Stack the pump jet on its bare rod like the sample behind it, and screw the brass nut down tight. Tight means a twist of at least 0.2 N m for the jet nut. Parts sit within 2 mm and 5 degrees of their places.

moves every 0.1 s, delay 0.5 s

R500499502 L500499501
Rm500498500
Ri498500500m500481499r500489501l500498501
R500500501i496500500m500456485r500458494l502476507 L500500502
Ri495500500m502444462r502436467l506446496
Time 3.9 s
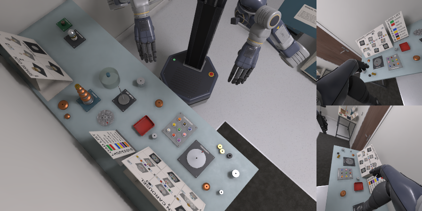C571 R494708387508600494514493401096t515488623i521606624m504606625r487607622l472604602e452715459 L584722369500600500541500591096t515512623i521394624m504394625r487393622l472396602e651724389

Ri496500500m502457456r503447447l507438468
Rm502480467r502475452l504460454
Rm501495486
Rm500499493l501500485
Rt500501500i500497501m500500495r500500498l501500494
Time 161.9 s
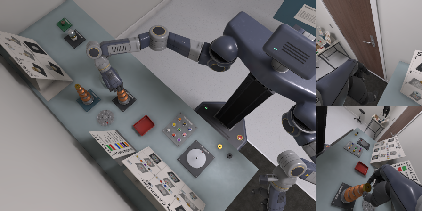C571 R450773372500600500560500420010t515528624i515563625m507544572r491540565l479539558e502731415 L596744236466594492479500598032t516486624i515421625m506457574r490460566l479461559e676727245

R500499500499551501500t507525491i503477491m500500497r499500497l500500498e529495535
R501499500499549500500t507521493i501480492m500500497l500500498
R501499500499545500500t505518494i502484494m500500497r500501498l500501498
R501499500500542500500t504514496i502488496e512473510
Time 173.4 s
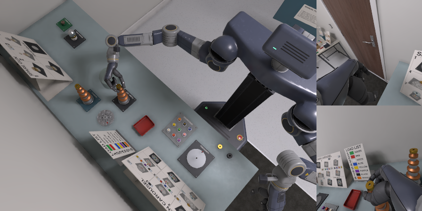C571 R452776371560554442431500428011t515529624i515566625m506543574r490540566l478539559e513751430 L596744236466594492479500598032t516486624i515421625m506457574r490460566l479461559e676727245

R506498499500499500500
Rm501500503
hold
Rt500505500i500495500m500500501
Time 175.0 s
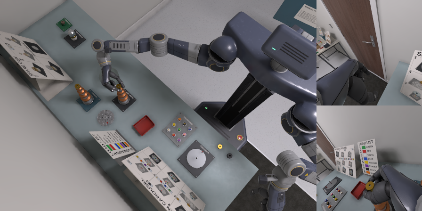C571 R453776370573554458450500413003t515532625i516556626m506544573r490540566l478539559e504745416 L595744236467594492479500598032t516486624i515421625m506457574r490460566l479461559e676727245

R502496502500520500500t503538479i506473483m501500498
R502496502500520500500r500500497l500500498
R501497502500520501500i506472482m500498500l500500498
R501497502500520501500
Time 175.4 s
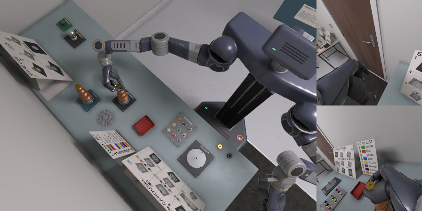C571 R453777369569554453444500417000t518537623i518548622m506547568r490540563l479539557e508748423 L596744235466594493479500598032t516486624i515421625m506457574r490460566l479461559e676727245

R501497502500521501500m500498500r500501498l500501498
R501497502500521500500
R501497502500521500500e527505518
R501497503500521501500m500498500r499501498l500501499
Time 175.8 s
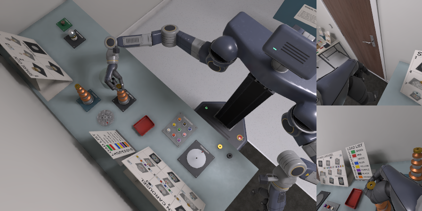C571 R453777369556554438425501434000t516538623i518549622m506548564r490540560l479539554e517753434 L596744236466594492479500598032t516486624i515421625m506457574r490460566l479461559e676727245

R501497503500521501500
R501497503499516501500e518497512
R502497503499508501500r500502499l500501499
hold
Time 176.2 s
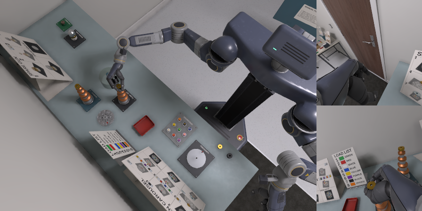C571 R452777368533555423408501461000t516538623i518549622m506548564r490541558l479540552e532758445 L596744235466594492479500598032t516486624i515421625m506457574r490460566l479461559e676727245

hold
hold
Rt502520492i503484492m500499500
Rt500499500i500499500m500500501
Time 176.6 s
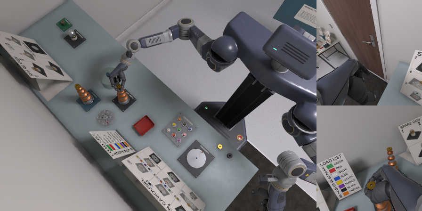C571 R451776368516554418402500481000t516539622i518550622m506548563r490542556l478541551e539758450 L596744235466594492479500598032t516486624i515421625m506457574r490460566l479461559e676727245

Rt500498500i500501500
Rt500498500i500501500
Rt500497500i500501499
R501498502t500495500i499505500m500498502r500499502l500499501
Rt500493501i499509501m500498504r500497504l501497503
Ri498511501m500497505r500498506l500499504
Rt499497501i498508501m500496506r500499504l500499503
